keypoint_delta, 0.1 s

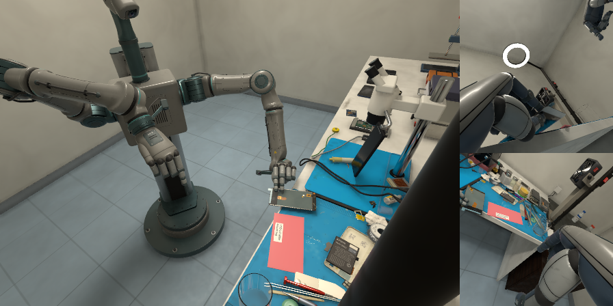R -175 422 441, 8 99 -6, 65 -10 -75, 49, tips 15 1 122, 15 93 121, 6 37 87, -9 31 79, -18 32 71. L 114 562 493, -14 10 -98, 2 100 10, 0, tips 15 -42 120, 23 -53 121, 6 -54 121, -8 -28 67, -17 -30 58. Camera 582, -4 63 77, 100 7 0

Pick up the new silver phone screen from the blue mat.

R513496503533499471514490497t500511500i500490501m500500501r500500500l500500500 L500472499501501499500501499t506468480i495518491m499514491r500500499l500500500
